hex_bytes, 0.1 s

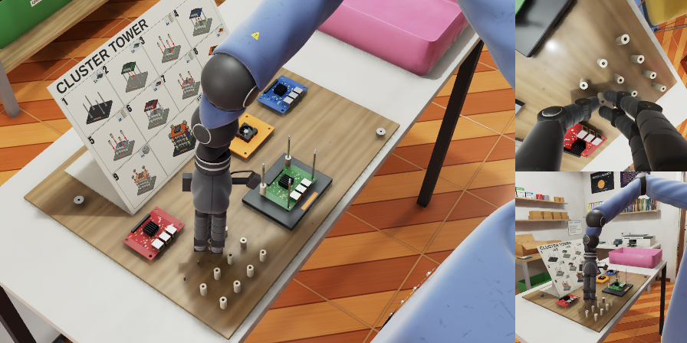R -92 1046 672, -9 98 -20, 7 -19 -98, 0, tips 0 -13 176, 15 12 178, -15 7 176. Camera 1088, 0 78 62, 100 0 0

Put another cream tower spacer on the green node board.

8367F477B7F98057E4FF8800800800800800800800800800
